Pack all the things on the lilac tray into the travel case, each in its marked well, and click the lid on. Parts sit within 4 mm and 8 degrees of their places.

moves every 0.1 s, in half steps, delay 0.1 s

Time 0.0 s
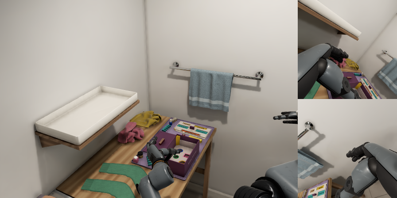C526 R665675535431537562572528564096t517487622i529606624m506607625r482607621e750679446 L512672477555528578580509440096t517513622i529394624m506393625r482393621e529708354

hold
B503500504
B511500515
B523501531
R495504507 L496504505 B534501546
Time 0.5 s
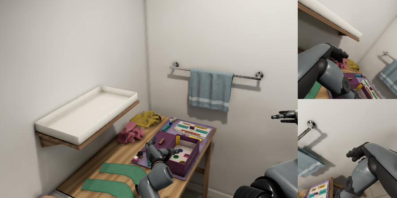C526 R660674537429536561570528566096t517487622i529606623m506607625r482607621e749679449 L510671476553528580581510443096t517513622i529394624m506393625r482393621e529708354

R492504510 B542502557
L495504502 B548503565
B552504571
B554504571
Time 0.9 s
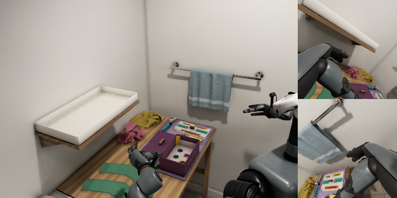C526 R626675559419537546557528577096t517487622i529606623m506607625r482607621e732679484 L489672471538528588590509458096t517513622i529394624m506393625r482393621e531708354

R496500499 L498500499 B553504569
B550503564
B545503557
B537502547
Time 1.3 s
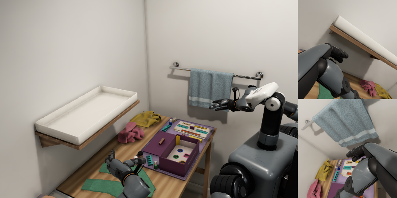C526 R583675575412537529540528587096t517487622i529606623m506607625r482607621e701679525 L467672460519528594597509478096t517513622i529394624m506393625r482393621e533708354

R505498498 L503498499 B527501535
B515501519
R508496497
R508496497 L507496499
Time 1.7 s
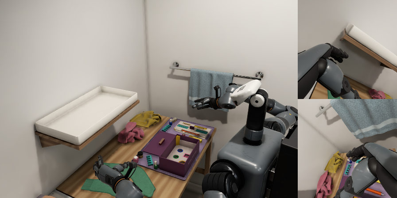C526 R563675579410537521532528591096t517487622i529606623m506607625r482607621e682679543 L458672455510528595599509487096t517513622i529394623m506393625r482393621e534708355

hold
hold
hold
B500500500
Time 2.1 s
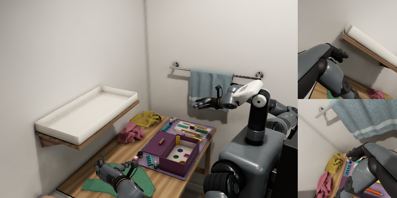C526 R564675579409537521532528591096t517487622i529606623m506607625r482607621e682679543 L459672455510528595599509487096t517513622i529394623m506393625r482393621e533708355

Rr500497501
Rr502477499
Rr505443481
Rr505439456
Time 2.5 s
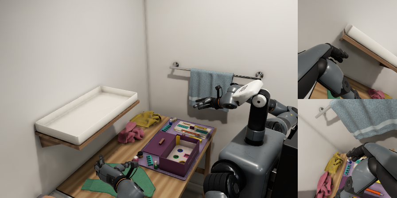C526 R564674578409537521532528591096t517487622i529606623m506607625r483593622e682679543 L459672455510528595599509487096t517513622i529394623m506393625r482393621e533708355

Rr503458450
hold
Rr500498486
Rr500500494
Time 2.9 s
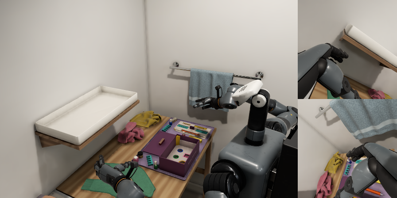C526 R564674579409537521532528591096t517487622i529606623m506607625r487539572e682679543 L459672455510528595599509487096t517513622i529394623m506393625r482393621e533708355

Rr500501496
R497500497497498501500
R492500493494496504500
R486502486488492508500
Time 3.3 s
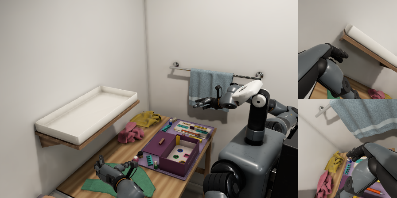C526 R564675578409537519531529590096t517487622i529606623m506607625r487540567e682679543 L459672455510528595599509487096t517513622i529394623m506393625r482393621e533708355

R478502478482488512500
R473498470476484516500
R469494464471480523500
R465486458465478529500e491522501
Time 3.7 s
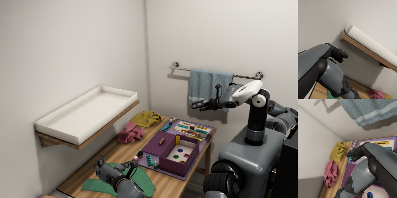C526 R558674572404528505518545587096t517487622i529606623m506607625r487540567e681682543 L459672455510528595599509487096t517513622i529394623m506393625r482393621e533708355

R462474455461476534500e490520503
R463462453455476538500e487524506
R467448454449476542500e484530507
R471432460444474549500e481534505
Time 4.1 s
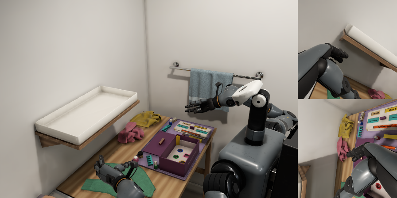C526 R550667562401500484489572569096t517487622i529606623m506607625r487540567e679686544 L459672455510528595599509487096t517513622i529394623m506393625r482393621e533708355

R478418474437476555500e479536504
R486408492432480557500e474536507
R494402515428482557500e473538509
R503404540421486559500e467538508
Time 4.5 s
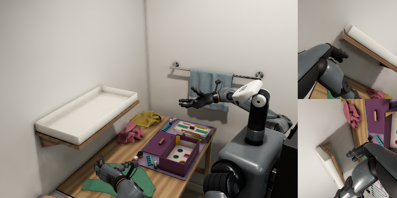C526 R546647558414452482449582525096t517487622i529606623m506607625r487540567e674693546 L459672455510528595599509487096t517513622i529394623m506393625r482393621e533708355

R509414568415490556500e462542509
R512432593411492555500e458540509
R510458616406496551500e458536509
R501490632403498543500e456534508
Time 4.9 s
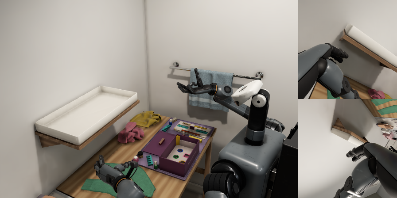C526 R549629576442421520419553475096t517487622i529606623m506607625r487540567e666700548 L459672455510528595599509487096t517513622i529394623m506393625r482393621e533708355

R490526638400500535500e451532509
R479556638398502528500e451528510
R472568635399508522500e449514519
R467578627400514514500e449496525
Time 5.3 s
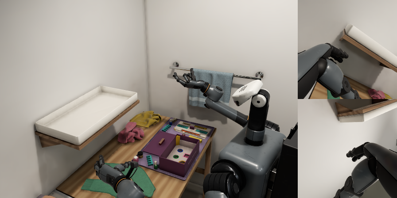C526 R547637607462445574410502456096t517487622i529606623m506607625r487540567e656707551 L459672455510528595599509487096t517513622i529394623m506393625r482393621e533708355

R462590605402514504500e450486528
R459602581406512497500e452482528
R458610552413512491500e455480527
R459612527417510486500e458478524
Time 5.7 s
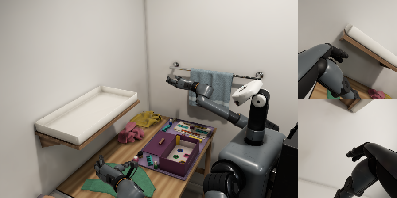C526 R539660629472507596407474475096t517487622i529606623m506607625r487540567e645705556 L459672455510528595599509487096t517513622i529394623m506393625r482393621e534708355

R462608504423506482500e461476521
R467598487433504480500e464476520
R474586473441502476500e465478516
R482574465447500477500e468478515
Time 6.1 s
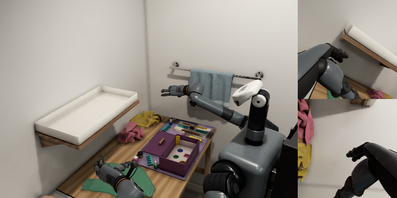C526 R532684628482558579403479494096t517487622i529606623m506607625r487540567e637701561 L459672455510528595599509487096t517513622i529394623m506393625r482393621e533708355

R487560462455500478500e473480513
R493548465463500479500e477482510
R496536466468498483500e482484508
R497526471475498486500
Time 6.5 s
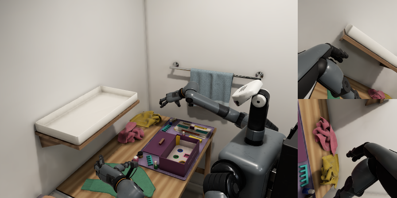C526 R530698620494582556400494499096t517487622i529606623m506607625r487540567e631697564 L459672455510528595599509487096t517513622i529394623m506393625r482393621e533708355

R500518478483500489500
R499510487490500494500
hold
hold
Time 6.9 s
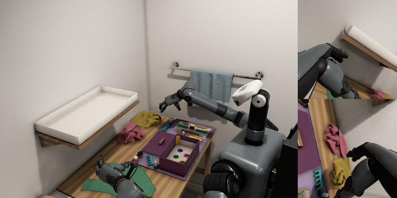C526 R530702615500589546400500499096t517487622i529606623m506607625r487540567e628695564 L459672455510528595599509487096t517513622i529394623m506393625r482393621e534708355

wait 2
R502494501t500504501i500497501m500496500
R502490501501498503500t500509502i499491501m500491500
R501488503500498506500t500511501i499489501m500488500
R504492506498498510500t500512501i499488500m500488500
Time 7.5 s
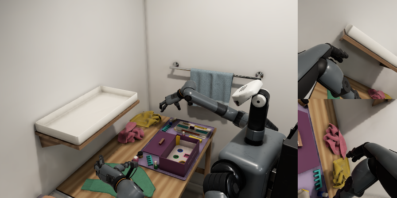C526 R530700615499588547400499498095t517491623i529602625m506603625r487540567e628695564 L459672455510528595599509487096t517513622i529394623m506393625r482393621e533708355

R504500510499498513500t500512500i499489500m500488500
R503506514499496513500t500512500i499488500m500488500
R503508514499496514500t500512500i499488500m500488500
R505510515500496517500t500512500i499489500m500488500
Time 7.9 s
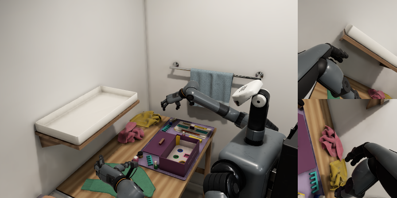C526 R531700617490588546400491496066t517505624i527587625m506588625r487540567e631697564 L459672455510528595599509487096t517513622i529394623m506393625r482393621e533708355

R504512517500496517500t500511500i499488500m500488500
R506514517500496517500t500509500i499488500m500488500
R506516517500496517500t500509500i499495500m500495500
R505518519502496516500t500508500i500495500m500495500
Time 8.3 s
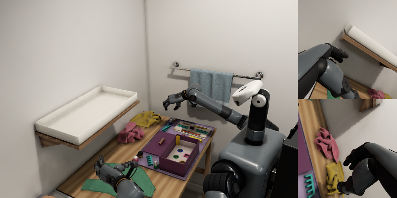C526 R531703621478587545403478493038t517518624i526573625m506573625r487540567e634701561 L459672455510528595599509487096t517513622i529394623m506393625r482393621e533708355

R504524521501496513500t500503500m500497500
R505528526503498510500t500499500i500499500m500499500
R505534530t500504499i500496499m500497499r500500499
R504536532t500502500i500499500m500499500r500499500
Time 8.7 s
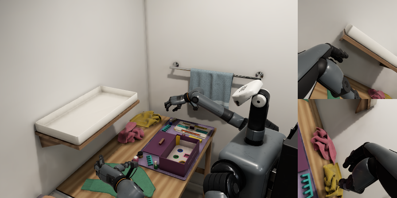C526 R532708625468583545405469490028t517524624i525568625m506569625r487540567e636705559 L459672455510528595599509487096t517513622i529394623m506393625r482393621e533708355

R503538531503502499500t500504499i500497499m500498499r500500499
R503540529t500506498i500497499m500497499r500500498
R503538525501502496500t500499500i500501500m500500501r500501500
R502532522501502492500m500501501r500500501
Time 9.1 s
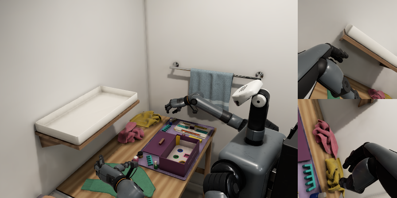C526 R533716632468583546405469491021t517528623i525565624m506567624r487540566e635706558 L459672455510528595599509487096t517513622i529394623m506393625r482393621e533708355

R500526517501504487500
R499524513500504485500
R497520512500504483500
R500518511499504482500
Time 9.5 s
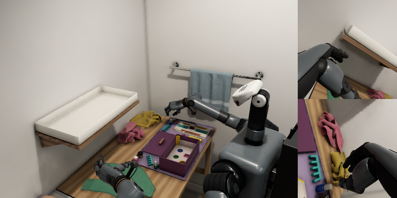C526 R533723636476585547403477493025t517526623i525567624m506568625r487540567e632704559 L459672455510528595599509487096t517513622i529394623m506393625r482393621e533708355

R499516508499506482500
R499516508500506483500
R498516506500504485500
R498514506499502487500
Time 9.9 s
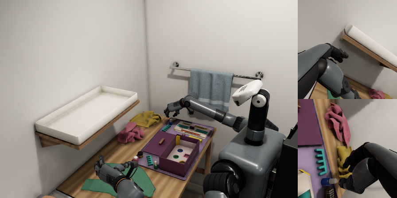C526 R534727638490588547401490497025t517526623i525567624m506568625r487540567e627702561 L459672455510528595599509487096t517513622i529394623m506393625r482393621e533708355

R499512504498502488500
R499508504499504491500
R499504502500502494500
R501506503500502496500
